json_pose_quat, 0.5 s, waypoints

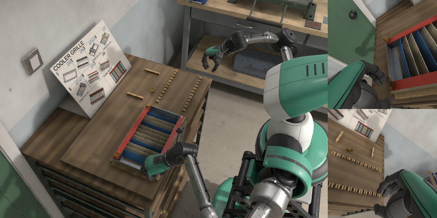R 432 -262 192, -1 0 -100, 94 -35 -1, 22, tips 15 28 125, 24 65 125, 6 65 125, -10 40 66, -22 39 60. L 466 286 81, -1 0 -100, -94 -33 1, 32, tips 15 -23 125, 24 -71 126, 7 -70 126, -10 -40 66, -22 -39 59. Base. Camera 228 778 1080, 25 -61 -75, -92 -40 1
{"right": {"position": [0.432, -0.262, 0.192], "rotation": [0.001, -0.820, -0.572, 0.005], "gripper": 0.022, "thumb": [0.015, 0.028, 0.125], "index": [0.024, 0.065, 0.125], "middle": [0.006, 0.065, 0.125], "ring": [-0.010, 0.040, 0.066], "little": [-0.022, 0.039, 0.060]}, "left": {"position": [0.466, 0.286, 0.081], "rotation": [0.003, 0.815, -0.579, -0.001], "gripper": 0.032, "thumb": [0.015, -0.023, 0.125], "index": [0.024, -0.071, 0.126], "middle": [0.007, -0.070, 0.126], "ring": [-0.010, -0.040, 0.066], "little": [-0.022, -0.039, 0.059]}, "base": [0.000, 0.000, 0.000]}

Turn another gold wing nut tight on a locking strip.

{"right": {"position": [0.432, -0.263, 0.191], "rotation": [0.002, -0.820, -0.572, 0.006], "middle": [0.007, 0.065, 0.125], "little": [-0.021, 0.039, 0.060]}, "left": {"position": [0.456, 0.238, 0.079], "rotation": [0.000, 0.826, -0.563, -0.002], "thumb": [0.015, -0.023, 0.124], "index": [0.023, -0.071, 0.126], "middle": [0.006, -0.070, 0.125], "little": [-0.021, -0.039, 0.059]}}
